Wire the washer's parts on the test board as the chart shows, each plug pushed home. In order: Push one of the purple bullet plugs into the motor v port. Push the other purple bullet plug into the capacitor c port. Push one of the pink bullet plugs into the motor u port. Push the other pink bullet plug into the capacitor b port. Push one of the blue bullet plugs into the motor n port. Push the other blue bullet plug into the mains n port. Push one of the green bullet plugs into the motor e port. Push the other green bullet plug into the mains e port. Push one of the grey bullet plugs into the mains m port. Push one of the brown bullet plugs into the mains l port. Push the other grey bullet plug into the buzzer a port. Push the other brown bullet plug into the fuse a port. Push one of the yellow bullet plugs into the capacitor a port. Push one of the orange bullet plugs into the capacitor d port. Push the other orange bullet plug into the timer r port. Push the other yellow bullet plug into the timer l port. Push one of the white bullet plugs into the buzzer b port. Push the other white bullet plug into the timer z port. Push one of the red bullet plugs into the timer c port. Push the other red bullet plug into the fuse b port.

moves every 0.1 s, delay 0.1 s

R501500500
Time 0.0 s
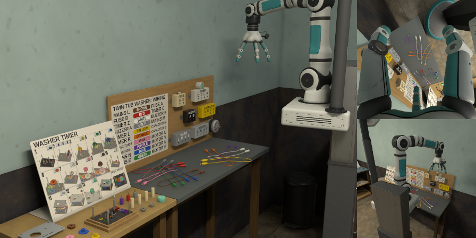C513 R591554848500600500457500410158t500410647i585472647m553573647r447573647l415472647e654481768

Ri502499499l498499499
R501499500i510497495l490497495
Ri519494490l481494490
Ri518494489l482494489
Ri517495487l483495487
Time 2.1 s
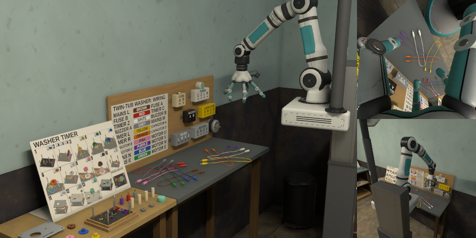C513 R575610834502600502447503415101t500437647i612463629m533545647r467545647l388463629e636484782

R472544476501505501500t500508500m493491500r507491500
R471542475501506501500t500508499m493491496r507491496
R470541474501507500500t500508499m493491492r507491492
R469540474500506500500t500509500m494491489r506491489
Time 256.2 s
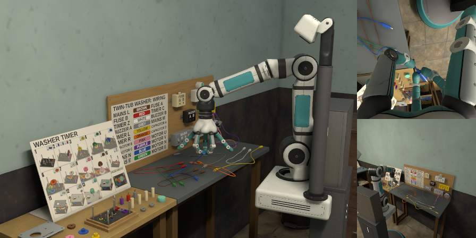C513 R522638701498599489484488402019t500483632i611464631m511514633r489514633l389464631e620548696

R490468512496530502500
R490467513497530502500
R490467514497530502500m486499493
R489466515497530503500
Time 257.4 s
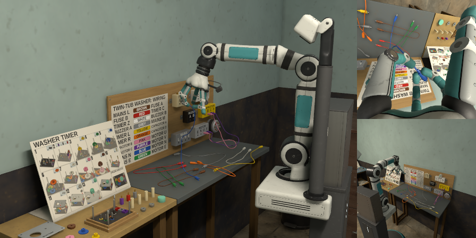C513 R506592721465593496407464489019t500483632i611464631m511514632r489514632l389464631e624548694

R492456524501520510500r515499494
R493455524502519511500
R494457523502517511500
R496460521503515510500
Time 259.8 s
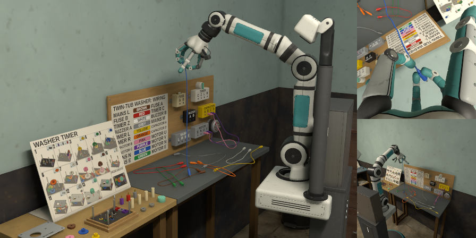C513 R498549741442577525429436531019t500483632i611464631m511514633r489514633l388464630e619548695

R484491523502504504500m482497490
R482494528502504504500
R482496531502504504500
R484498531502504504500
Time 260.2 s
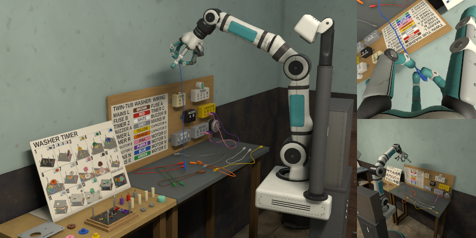C513 R492546750439574529434432532019t500483632i611464631m511514633r489514633l388464630e613548698

R487499528502504503500
R491499523501503503500
R494498518501502502500
R498499510r518497490
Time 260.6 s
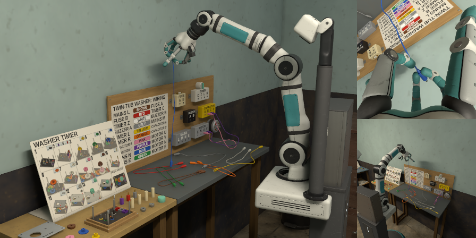C513 R485546763438570534439429535019t500483632i611464631m511514633r489514633l388464630e605549702

hold
R502499500
Rm481497489
Rr519498490
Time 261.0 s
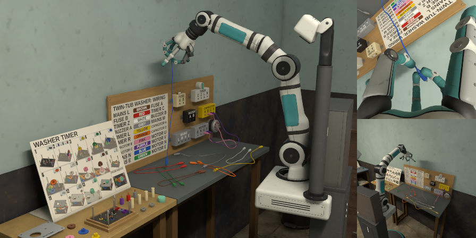C513 R484546764438570535439428534019t500483632i611464631m511514633r489514633l388464630e604549702

hold
hold
hold
hold
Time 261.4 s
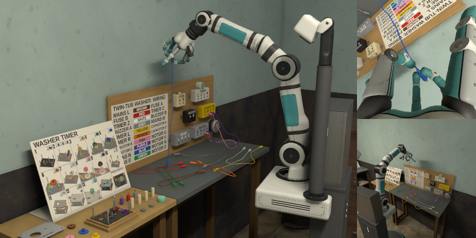C513 R484546764438570535439428534019t500483632i611464631m511514633r489514633l388464630e604549702

hold
Rr519497490
hold
hold
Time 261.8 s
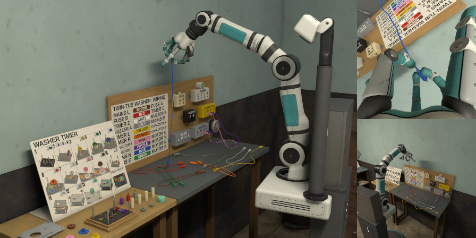C513 R484546764438570535439428534019t500483632i611464631m511514633r489514633l388464630e604549702

Rm480497488
Rr520497489
Rl498499498
hold
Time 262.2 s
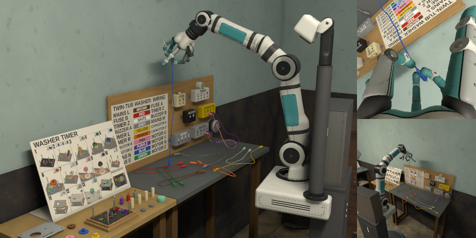C513 R484546764438570535439428534019t500483632i611464631m511514633r489514633l388464630e604549702

hold
Rl500500499
hold
R506498504500501501500l499500499
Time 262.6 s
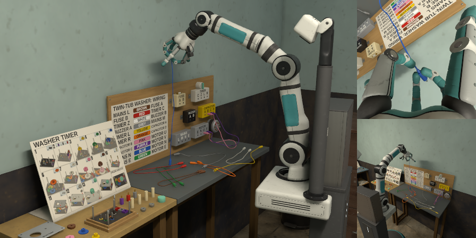C513 R484546764438570535439428534019t500483632i611464631m511514633r489514633l387464629e604549702

R517495513500502501500l496499496
R529492522501502501500m479497488l496499496
R539492529501502501500
R545495534500503500500l497499497
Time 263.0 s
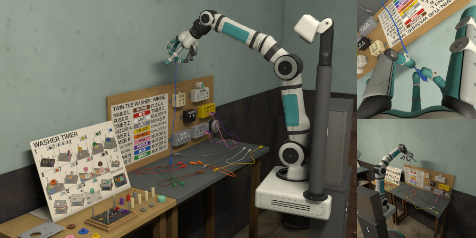C513 R492544771438569537441427535019t500483632i611464631m511514633r489514633l389464631e609548701

R548498537500503500500l498499498
R549503538500503500500
R549508538500503499500r521497488l498499497
R547512538499503498500
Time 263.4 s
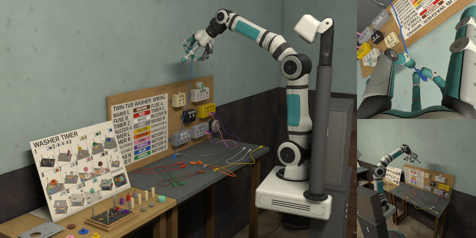C513 R510544785438568539443427537019t500483632i611464631m511514633r489514633l389464631e614548699

R544516540499503498500
R541519542499502498500l498499498
R539520544499501497500m479497487l498499498
R537522545498501497500
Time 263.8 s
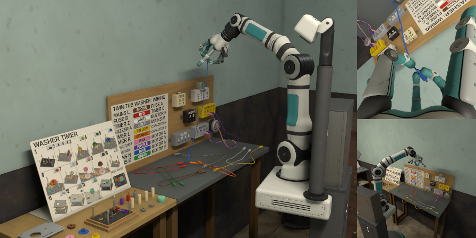C513 R529550803441570540442429540019t500483632i611464631m511514633r489514633l391465632e615548699

R536524545498501497500l496499496
R535526544498501497500
R533528542498500496500m478497487
R531532539498500496500
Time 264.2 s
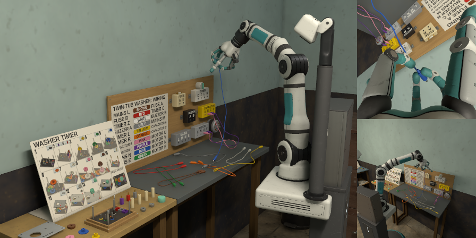C513 R547563825445575538439433543019t500483632i611464631m511514633r489514633l390464632e612549712

R527536535498501496500
R521541527498501496500
R513546517498500497500r522497488
R505550508499500497500
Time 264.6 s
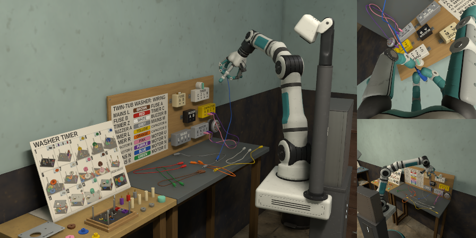C513 R557580839449579535435439545019t500483632i611464631m511514633r489514633l390465632e611551720

R496554500499500497500
R489557495498500497500
R485558494
R481558495499501498500
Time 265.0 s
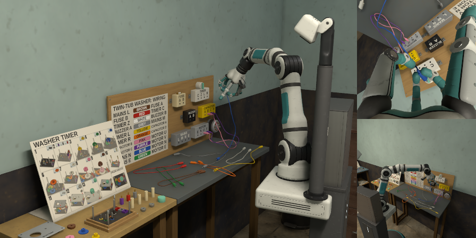C513 R556601839452581533433442547019t500483632i611464631m511514633r489514633l390465632e610551720

R478556497m478496487
R475554500
R472552504
R469549509500500500500
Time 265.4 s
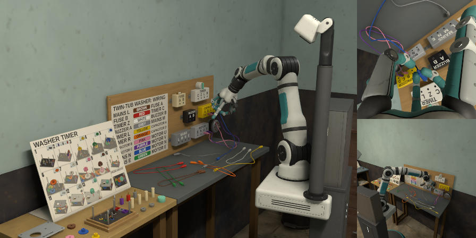C513 R544629839454583532432444548019t500483632i611464631m511514633r489514633l390465632e605554726

R466543514
R467534516m477496486
R471524516r522498487
R478514514
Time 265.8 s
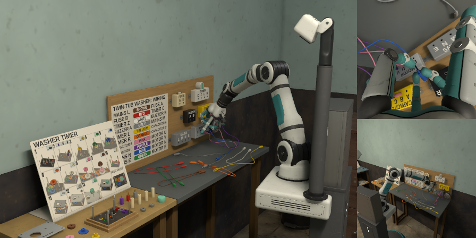C513 R531646844454583532432444548019t500483632i611464631m511514633r489514633l390465632e599559736

R485506511
R490500507
R493497505r523498487
R495497503
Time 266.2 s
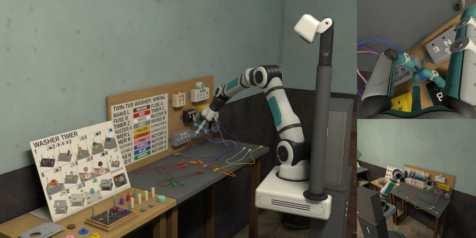C513 R523650849454583532432444548019t500483632i611464631m511514633r489514632l390465632e594564743

R497497501
R500496500t500501500
R502494499501500501500
R504492498
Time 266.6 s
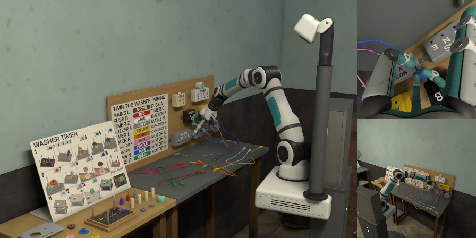C513 R522649850454583532432444548019t500483632i611464631m511514633r489514632l390465632e594565743

R504490498501500501500
R503489498501500502500t500500501m476497486
R502489499
R503490498502500502500
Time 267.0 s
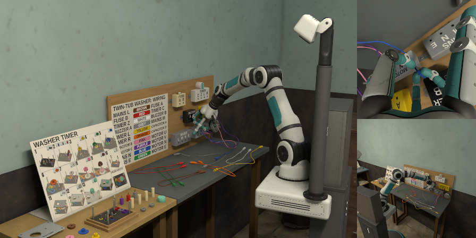C513 R523647850453582533433443547017t500484632i611464631m510513632r489514633l390465632e595563742

R505492497t500498501
R510496495501500500500t500498502
R516502494502500498500
R520510497503500495500m477498486r524497486
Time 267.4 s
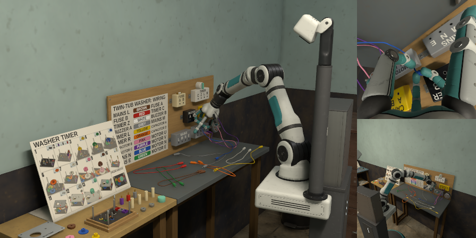C513 R525645849452581534434441546019t500483633i611464631m510513633r489514633l390464632e596562740

R520521504504500492500
R518526511505500490500t500500499
R516528515506501489500
R513527516505501490500
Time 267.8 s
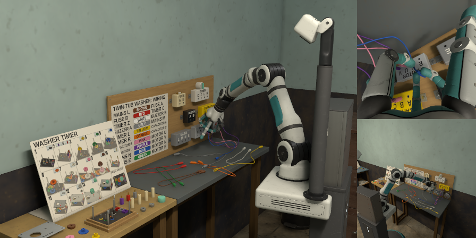C513 R534654852463584540426447542019t500482634i611464631m510513633r489515633l390464632e596563742

R509526517503501492500t500501499
R506523517501502494500m477499486
R501518515500501496500r524497485
R499512510499501498500t500501499
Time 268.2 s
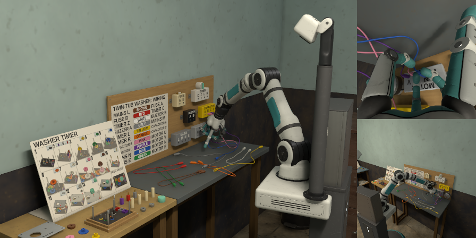C513 R538664859472586543422454542019t500482633i611464631m510513633r489515633l390464632e593567747

R499505504r524496485
R500500500t500501499
hold
hold
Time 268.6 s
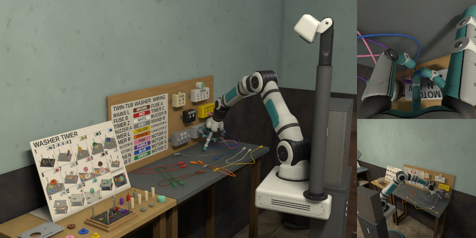C513 R537668862474587543421455543019t500483632i611464631m510514632r489515633l390465632e592571751

hold
hold
R500498498t500502499
Rt500502500
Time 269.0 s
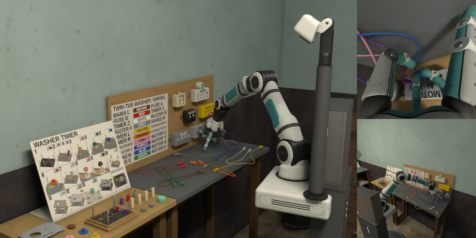C513 R537668862474587543421455543019t500483632i611464631m510514632r489515633l390465632e592570750

Rm476499487
Rm476500487
hold
hold
R498498501t500500499
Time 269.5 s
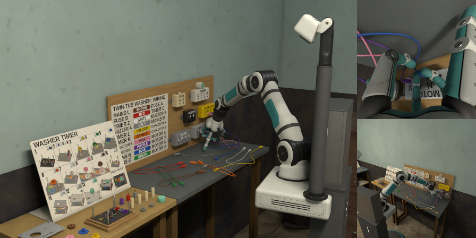C513 R537668862474587543421455543018t500484633i611464631m510514632r489515633l390465632e592570750

R495496503500501500500r525495485
R493497504
R494498504
R494498502501499503500
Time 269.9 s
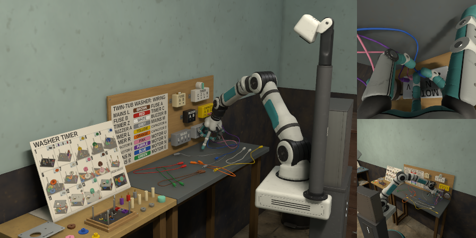C513 R535667863475587543422456544019t500483633i611464631m510514632r489514633l390465632e591572751

R494496501503498507500r525495484
R494496502505497510500
R494496503505497511500
R496496502504498508500m475502488r524498486
